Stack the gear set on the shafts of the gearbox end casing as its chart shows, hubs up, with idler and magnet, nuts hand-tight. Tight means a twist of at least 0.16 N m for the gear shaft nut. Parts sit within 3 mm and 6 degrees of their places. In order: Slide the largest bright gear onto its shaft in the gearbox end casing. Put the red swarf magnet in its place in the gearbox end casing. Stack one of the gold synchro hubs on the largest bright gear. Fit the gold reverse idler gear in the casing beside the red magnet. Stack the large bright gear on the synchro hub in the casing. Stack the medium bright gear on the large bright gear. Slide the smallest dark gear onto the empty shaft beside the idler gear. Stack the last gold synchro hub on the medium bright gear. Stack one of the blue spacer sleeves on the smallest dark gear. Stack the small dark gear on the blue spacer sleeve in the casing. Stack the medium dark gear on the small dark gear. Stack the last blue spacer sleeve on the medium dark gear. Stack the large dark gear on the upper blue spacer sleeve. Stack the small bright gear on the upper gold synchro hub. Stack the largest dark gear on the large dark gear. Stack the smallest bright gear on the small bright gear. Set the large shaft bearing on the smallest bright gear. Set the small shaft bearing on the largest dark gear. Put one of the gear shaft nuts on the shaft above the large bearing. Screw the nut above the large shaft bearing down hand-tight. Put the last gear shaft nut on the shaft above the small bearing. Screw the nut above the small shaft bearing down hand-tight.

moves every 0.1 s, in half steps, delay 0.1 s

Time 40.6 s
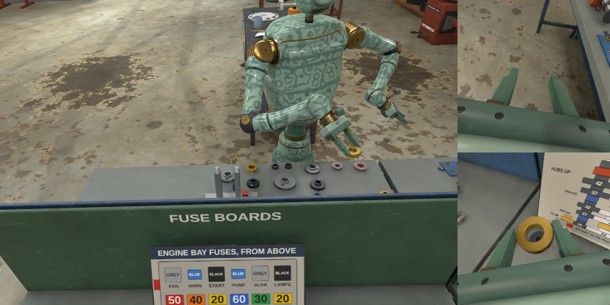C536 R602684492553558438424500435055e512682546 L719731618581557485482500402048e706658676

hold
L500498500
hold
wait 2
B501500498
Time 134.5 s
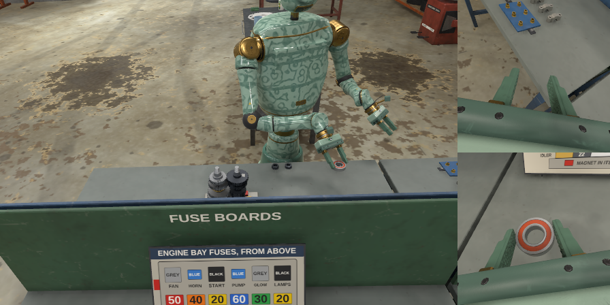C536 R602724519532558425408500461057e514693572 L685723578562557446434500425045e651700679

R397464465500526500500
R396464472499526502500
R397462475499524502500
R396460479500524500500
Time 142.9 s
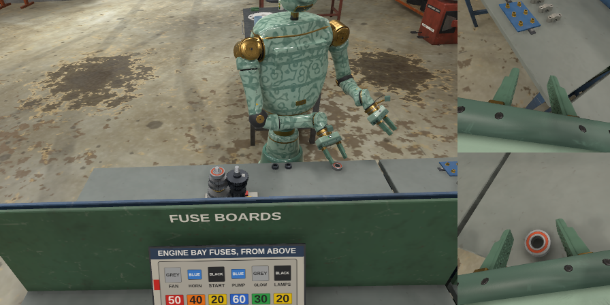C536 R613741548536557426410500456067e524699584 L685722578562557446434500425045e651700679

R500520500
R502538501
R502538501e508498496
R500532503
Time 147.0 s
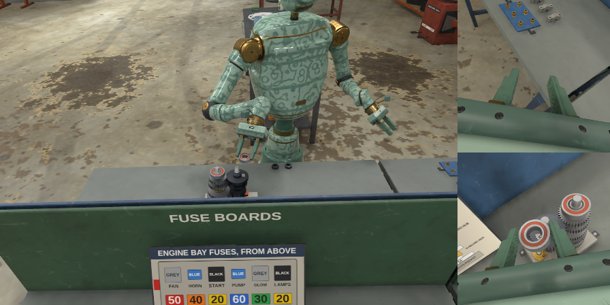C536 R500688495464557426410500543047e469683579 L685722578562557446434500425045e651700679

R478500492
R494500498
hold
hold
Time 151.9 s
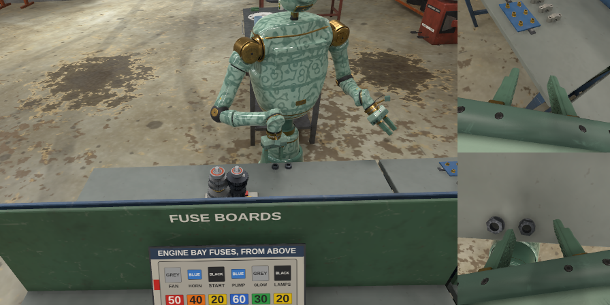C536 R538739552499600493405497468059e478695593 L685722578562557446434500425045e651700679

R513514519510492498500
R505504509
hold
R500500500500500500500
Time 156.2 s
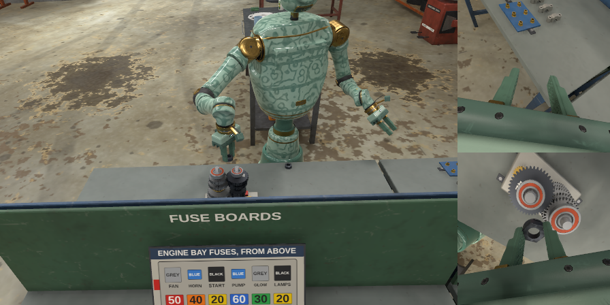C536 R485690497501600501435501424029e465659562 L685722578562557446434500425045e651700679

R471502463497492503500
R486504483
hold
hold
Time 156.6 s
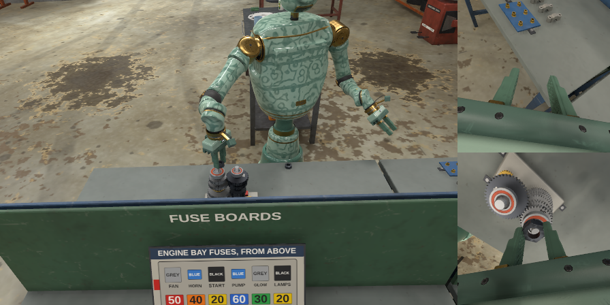C536 R478690489500600500440500420029e471659556 L685723578562557446434500425045e651700679

hold
R488510511
R478522518
R482524516
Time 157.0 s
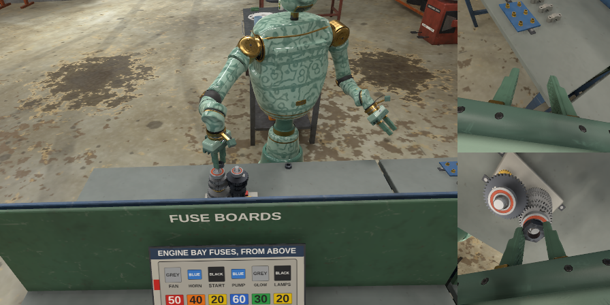C536 R477691490500600500440500420029e469661559 L685723578562557446434500425045e651700679

R491522508
R499520502
R500518500
R500512500
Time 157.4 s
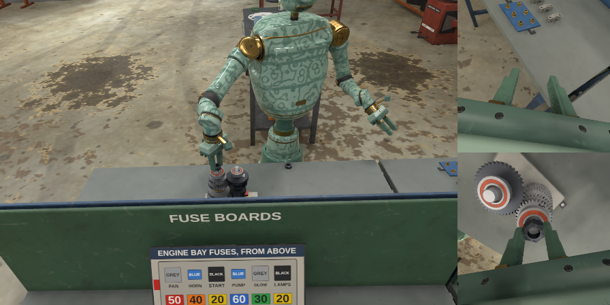C536 R475695491500600500440500420029e469663560 L685723578562557446434500425045e651700679

R499504502
hold
hold
R499504502500544500500e500502500
R500504500503588500500
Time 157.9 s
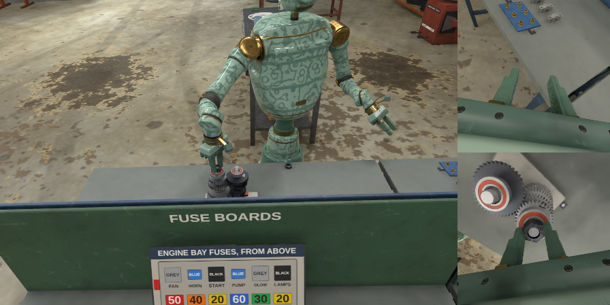C536 R475697491500600500440500420029e470663560 L685723578562557446434500425045e651700679

R500504500503604500500
R499502502503604500500
R499502502504602501500
R499502502504606501500e494492501
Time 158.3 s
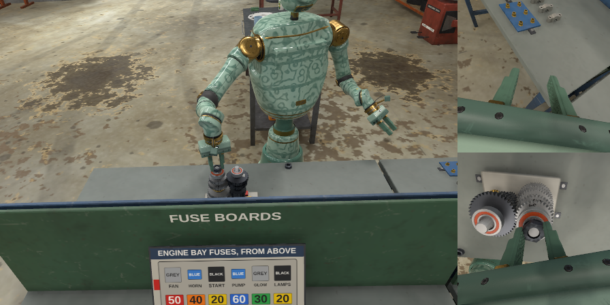C536 R475697491500600499402500480029e467661561 L685723578562557446434500425045e651700679

R500502500503604500500
R500502500503604500500
R500502500503604500500
R500502500504604498500
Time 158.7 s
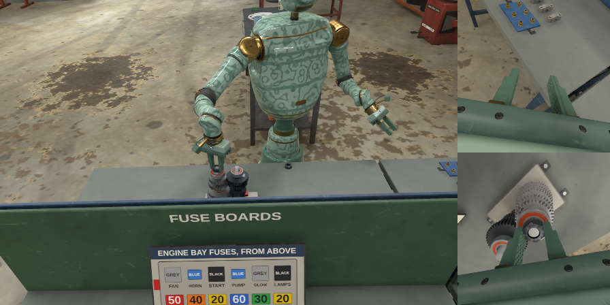C536 R475697492500600499423500564029e465658561 L685722578562557446434500425045e651700679

R500502500504602498500
R500500500503602500500
R500500500503604500500e498494499
R501500498503604500500
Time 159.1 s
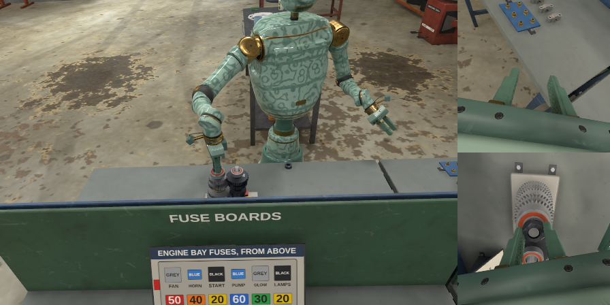C536 R475697492500600499492501600029e463656562 L685722578562557446434500425045e651700679

R501500498504602501500
R501500498504604498500
R501500498504604498500
R501500498503602500500
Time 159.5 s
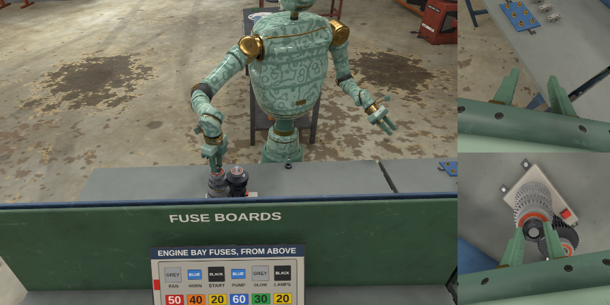C536 R475697492500600499558501581029e462654562 L685722578562557446434500425045e651700679

R501498498503602500500
R501498498503604500500
R501498498501602498500
R501498498501602498500
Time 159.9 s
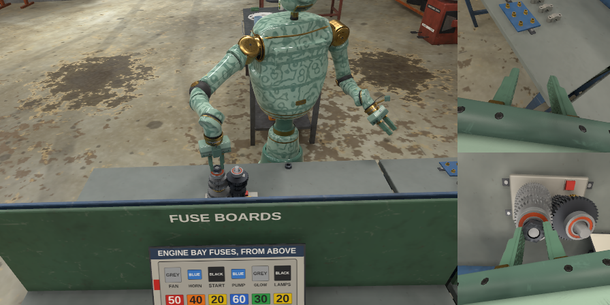C536 R475697492499600500599501516029e461651562 L685722578562557446434500425045e651700679

R503498497503602500500e503498497
R503498497503604500500
R503498497501602498500
R501498498500602500500
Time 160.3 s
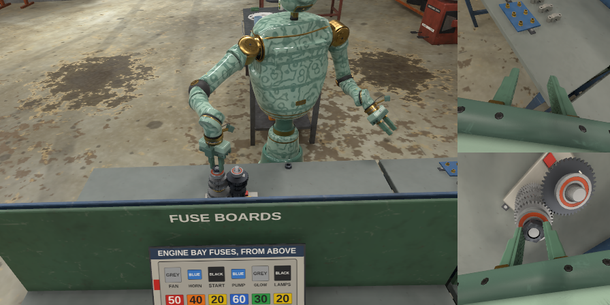C536 R475697492500600500574500433029e460649561 L685722578562557446434500425045e651700679

R501496498501604498500
R501496498503604500500
R501496498503602500500
R501496498502596501500
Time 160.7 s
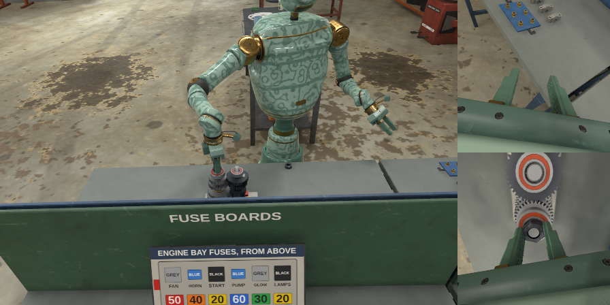C536 R475697492500600500514500401029e459647561 L685722578562557446434500425045e651700679

R501496498502566501500
R501496498500530500500
R503496497500516500500
R503494497500514500500e500488497
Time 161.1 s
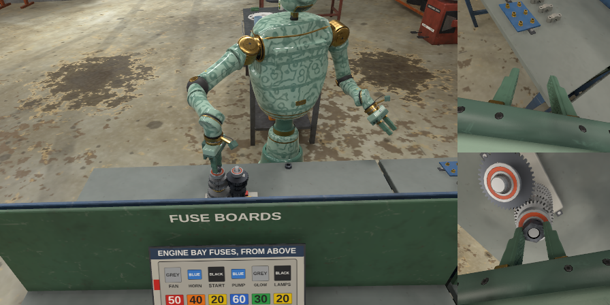C536 R475697492500600500464500407029e459646561 L685722578562557446434500425045e651700679

R507492495500514500500e497468495
R508490494500512500500e496448492
R505490494500514500500e497440495
R508490494498514499500e500440490
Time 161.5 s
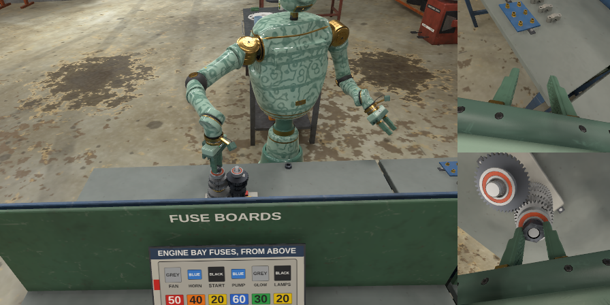C536 R475698492499600500454500411029e458640561 L685722578562557446434500425045e651700679

R502488494497514500500e501440493
R505488494497514500500e508442491 Le501500498
R501486493499516502500e513442490 Le501500498
R501484493497514500500e516446490 Le502500501
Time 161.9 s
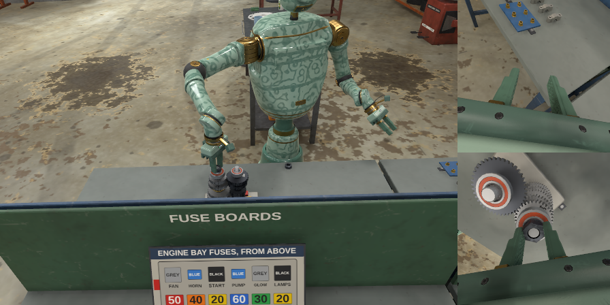C536 R475699493500600501444501417029e458627559 L685722578562557446434500425045e651700679

R499484492497514500500e516450493
R496482492496512502500e514460493
R495482491496506502500
hold
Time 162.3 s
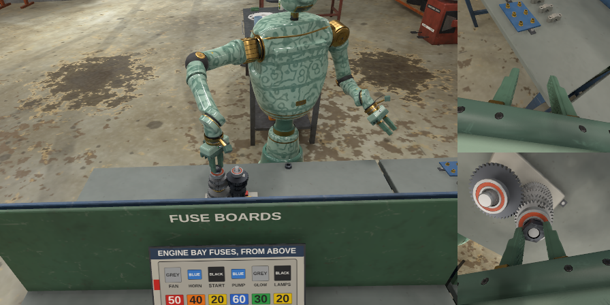C536 R476699493501600501435501424029e461618557 L685722578562557446434500425045e652700680

hold
R496482492496500502516
hold
R496482492
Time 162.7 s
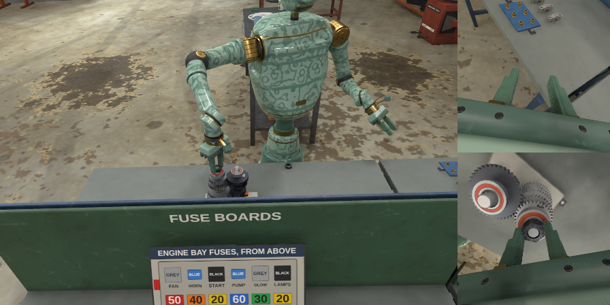C536 R476698492500600500434500425045e461617557 L685722578562557446434500425045e652700680

hold
R500500500500494500500
R502502501502458501500e493520502
R503502503502414501500e485538506
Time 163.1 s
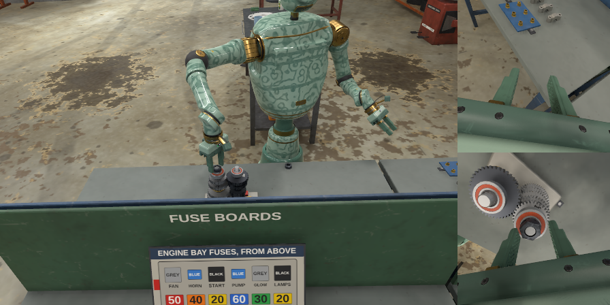C536 R475697491500600500439500421045e461617558 L685723578562557446434500425045e652700679

R502502501500394500500e486540507 Le501500498
R499500502500392500500
R499500502500394500500
R503500500500392500500
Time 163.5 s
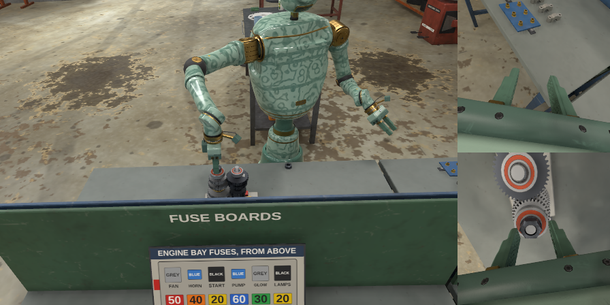C536 R475697492500600500514500401045e459624559 L685722578562557446434500425045e652700679

R502500501500392500500
R500500500500394500500
R500500500499392502500
R502498501499392502500
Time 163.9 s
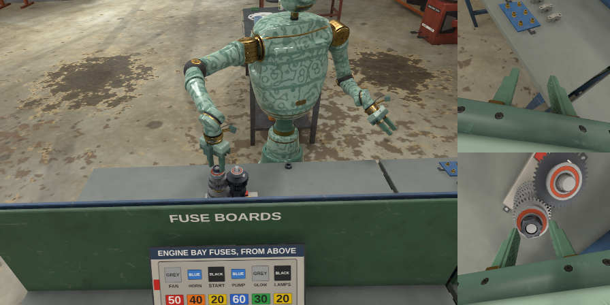C536 R475697491500600500583500444045e458626559 L685722578562557446434500425045e652699679

R500498503500392500500e499498502
R499500502500390500500
R500500500500392500500
R500500500499392502500
